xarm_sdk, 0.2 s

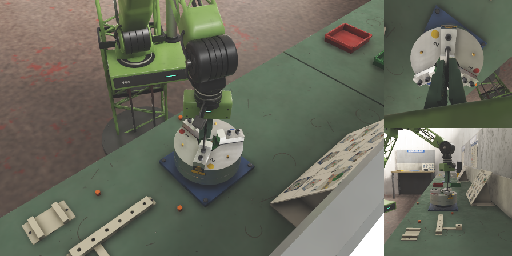R 827 94 189, 0 0 -100, -26 -96 0, 5. Base. Camera 1393 -103 838, -67 19 -72, 25 97 2
arm.set_servo_cartesian([827.3, 94.4, 189.3, 179.8, -0.1, -15.3])
arm.set_gripper_position(44)
base.move(0.0, 0.0, 0.0)

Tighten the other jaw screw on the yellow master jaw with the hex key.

arm.set_servo_cartesian([828.0, 96.4, 189.3, 180.0, 0.0, -35.4])
arm.set_gripper_position(0)
base.move(0.1, -0.1, 0.0)
